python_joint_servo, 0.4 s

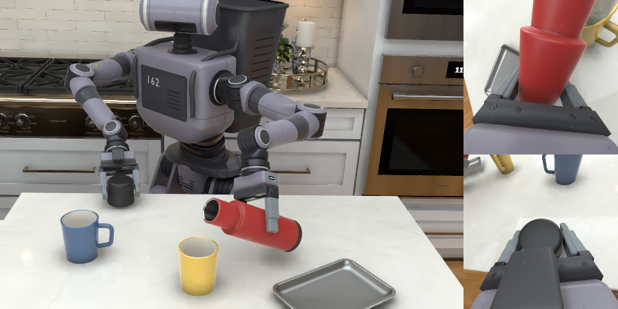R joints 92 -10 -111 73 -140 24 -110, 504 233 41, 47 72 -51, 83 -55 0, 77. L joints 74 85 -68 81 -121 68 -2, 473 682 101, 44 47 -77, 7 -87 -49, 76. Torso joints 371. Camera 1319 1338 722, -70 -61 -38, -67 74 4
right.servo_j([1.611, -0.170, -1.940, 1.268, -2.447, 0.417, -1.927])
right.gripper.move(0.077)
left.servo_j([1.293, 1.476, -1.180, 1.420, -2.110, 1.183, -0.041])
left.gripper.move(0.076)
torso.move(0.371)

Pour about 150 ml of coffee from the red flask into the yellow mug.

right.servo_j([1.584, -0.171, -1.938, 1.259, -2.476, 0.416, -1.922])
right.gripper.move(0.067)
left.servo_j([1.296, 1.476, -1.177, 1.426, -2.113, 1.193, -0.041])
left.gripper.move(0.067)
